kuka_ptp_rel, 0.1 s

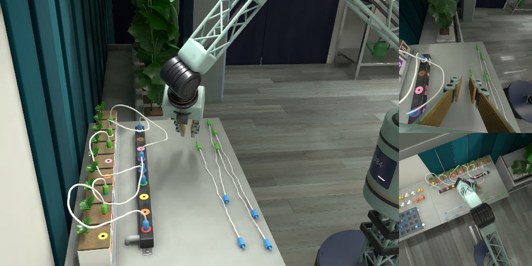R joints -4 50 91 -40 60 -43, 834 -127 931, -15 -57 -81, -96 27 0, 24. Torso joints 133. Base. Camera 1007 1042 1583, -16 -86 -49, -99 16 4

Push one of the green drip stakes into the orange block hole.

PTP_REL {A1 -2.59, A2 1.24, A3 3.06, A4 -6.18, A5 1.03, A6 4.80}
